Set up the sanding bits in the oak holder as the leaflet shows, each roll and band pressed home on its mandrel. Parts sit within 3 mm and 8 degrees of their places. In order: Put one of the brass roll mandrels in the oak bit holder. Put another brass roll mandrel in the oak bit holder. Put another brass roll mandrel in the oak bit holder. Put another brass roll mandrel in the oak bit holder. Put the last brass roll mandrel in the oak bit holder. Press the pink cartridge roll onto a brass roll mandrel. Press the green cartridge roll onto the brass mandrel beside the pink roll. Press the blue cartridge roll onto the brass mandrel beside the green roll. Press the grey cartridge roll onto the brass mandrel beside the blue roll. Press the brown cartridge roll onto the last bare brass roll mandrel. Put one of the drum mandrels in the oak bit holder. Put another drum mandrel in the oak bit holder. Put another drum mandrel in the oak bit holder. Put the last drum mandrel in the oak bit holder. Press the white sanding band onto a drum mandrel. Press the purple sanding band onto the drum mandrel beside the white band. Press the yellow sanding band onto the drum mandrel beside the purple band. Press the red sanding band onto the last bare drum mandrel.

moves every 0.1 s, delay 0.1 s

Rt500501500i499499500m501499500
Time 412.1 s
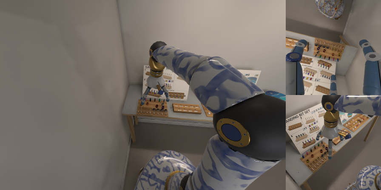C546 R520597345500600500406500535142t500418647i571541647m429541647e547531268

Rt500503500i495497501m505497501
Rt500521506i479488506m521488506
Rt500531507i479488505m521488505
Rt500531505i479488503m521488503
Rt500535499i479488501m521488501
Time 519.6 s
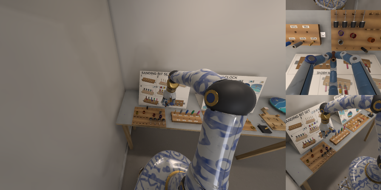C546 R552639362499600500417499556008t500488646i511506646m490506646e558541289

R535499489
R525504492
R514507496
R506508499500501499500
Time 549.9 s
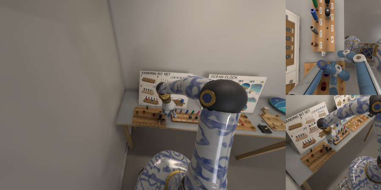C546 R556648344539591483449506414032t500529602i519510646m481511646e555543293

R470510503479490516500
R473510503479491516500
R479510503480491515500
R484510502483492513500
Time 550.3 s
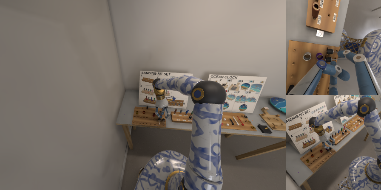C546 R542652345523588459464469412032t500529603i519510646m481511646e558555306

R488510501486494510500
R492510501490496507500
R496510501494497504500
R498509500
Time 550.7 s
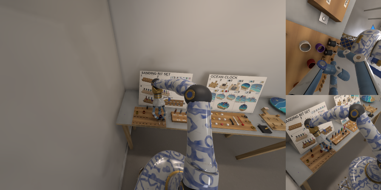C546 R537655345515581443479446418032t500529602i519510646m481511646e558567315

R499506500
hold
hold
hold
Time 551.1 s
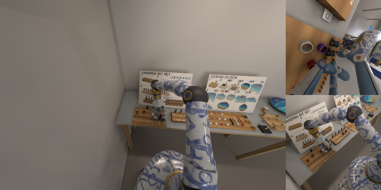C546 R536658345514580441481444419032t500529603i519510646m481511646e558570317

R501504499500500501500
R501509499
R501511499
R501511499
R501509500
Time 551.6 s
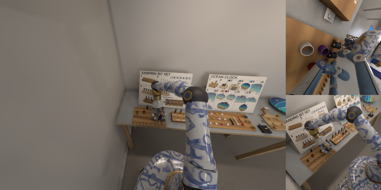C546 R536661345514580441481444419032t500529602i519510646m481511646e559571318

R501507500
hold
Ri500500501
Ri500500501
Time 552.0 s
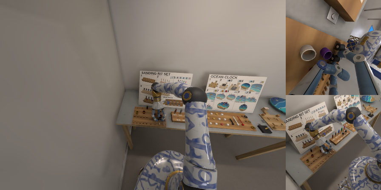C546 R537664345514580441481444419031t500529602i518511646m481511646e559572319

hold
Ri501500501
hold
hold
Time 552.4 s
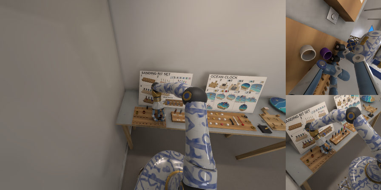C546 R537664345514580441481444419031t500529603i518510647m481511646e559572319

Ri502500500
hold
Ri502500499m505497500
Ri494496499
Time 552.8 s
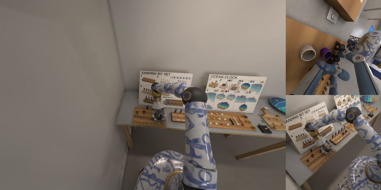C546 R537664345514580441481444419031t500529602i518511647m481511646e559572319

Ri494495501
Ri493496501m503498500
Ri492496500m505498500
Ri489496497m507497499
